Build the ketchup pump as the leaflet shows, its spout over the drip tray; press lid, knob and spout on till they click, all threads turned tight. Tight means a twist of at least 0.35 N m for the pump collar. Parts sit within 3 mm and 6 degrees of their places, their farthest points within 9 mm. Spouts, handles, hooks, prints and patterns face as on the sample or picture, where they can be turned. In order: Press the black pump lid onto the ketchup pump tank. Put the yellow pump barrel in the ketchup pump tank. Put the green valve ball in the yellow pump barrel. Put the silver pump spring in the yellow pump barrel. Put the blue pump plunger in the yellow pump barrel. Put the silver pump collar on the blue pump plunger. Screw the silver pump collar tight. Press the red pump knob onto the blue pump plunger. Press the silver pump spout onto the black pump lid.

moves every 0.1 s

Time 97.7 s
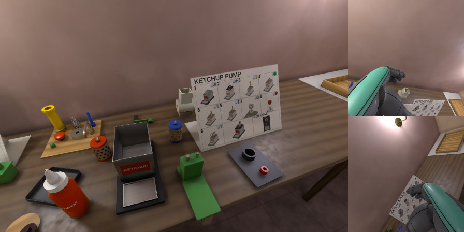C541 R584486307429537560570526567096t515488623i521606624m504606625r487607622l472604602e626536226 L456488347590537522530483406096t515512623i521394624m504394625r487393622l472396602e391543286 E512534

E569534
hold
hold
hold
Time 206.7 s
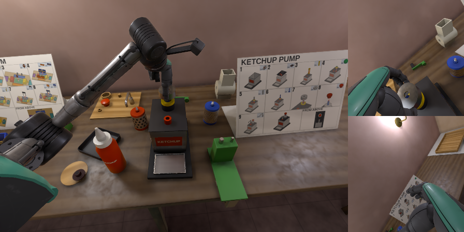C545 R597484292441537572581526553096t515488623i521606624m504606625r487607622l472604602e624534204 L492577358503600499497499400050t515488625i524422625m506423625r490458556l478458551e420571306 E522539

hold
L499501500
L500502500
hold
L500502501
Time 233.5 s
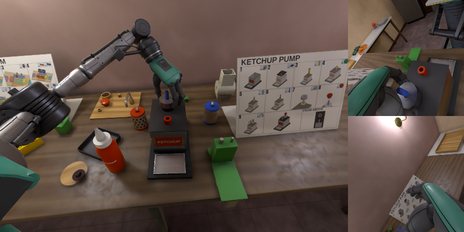C545 R597485292441537572581526553096t515488623i521606624m504606625r487607622l472604602e624534204 L491587357499600500417499555057t515490625i524418626m506418625r490457556l478458551e421556312 E522539

L499499500500450500500r500501502l500501501
L499499500500449500500
L500499500500449500500r500502506l501502505
L500499500501449500500r500501504l501501504
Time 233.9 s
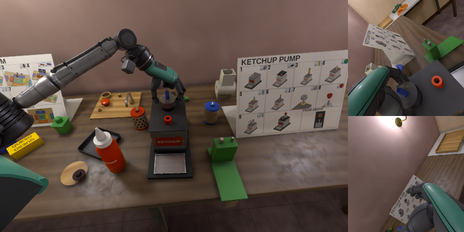C545 R597484292441537572581526553096t515488623i521606624m504606625r487607622l472604602e624534204 L491587357499600499401498484059t515491625i524416626m506416625r490459558l478460553e405554304 E522539

L500500499501449500500l501502504
L500500499500449499500t500499500r501501503l500500504
L500499500500449499500
L500499501500449500500r500501503
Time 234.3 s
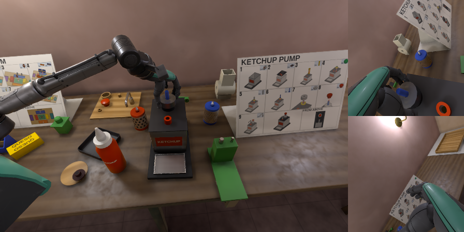C545 R597484292441537572581526553096t515488623i521606624m504606625r487607622l472604602e624534204 L491587357500600498438499422059t515490625i524416626m506416625r490460563l478461558e401553301 E522539

L501499501500449500500l501500501
L500499500500452500500r500500502
L500499500501469501500r500499501
L500500500500488501500r500499501
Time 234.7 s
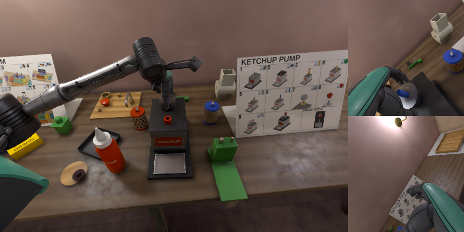C545 R597485292441537572581526553096t515488623i521606624m504606625r487607622l472604602e624534204 L491586357502600500495500400059t515490625i524416626m506416625r490461565l479461559e409557306 E522539

hold
hold
L500500500500501501500t500498500i500502500m500503500
L500500500500505501500t500496500i500504500m500505500e496495499
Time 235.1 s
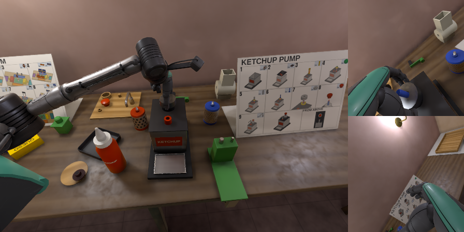C545 R597484292441537572581526553096t515488623i521606624m504606625r487607622l472604602e624534204 L492587357501600500497500400058t515490625i524416626m506417625r490460566l479461559e410557307 E522539

L500500500500516500500i500505500m500505500
L499500500500528500500t500498500i499500500m500501500
L499500500500540500500t500491499i499502499m500503499r500500499l500500499
L499500500499548499500t501482498i499507499m500507498r500500497l500500497
